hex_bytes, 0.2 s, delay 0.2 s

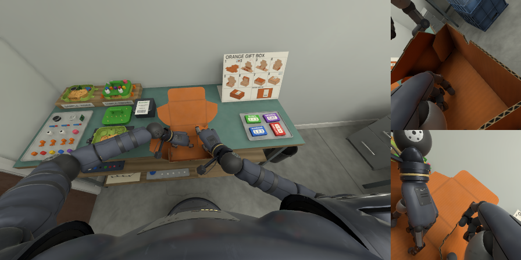R 23 549 316, -23 87 44, -40 -50 77, 30, tips 16 16 107, 16 78 107, 6 44 75, -10 40 66, -22 39 60. L -68 657 332, 0 98 18, -100 0 1, 43, tips 15 -7 119, 15 -86 120, 6 -44 74, -10 -40 66, -22 -39 59. Base. Head -6 56. Camera 670, 0 83 56, 100 0 0

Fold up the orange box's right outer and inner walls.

72D7F3764800800800AF780080080080080080080080080080080080080080080080080080080080080083B800800800800800800800800800800800800800800800800800800800800
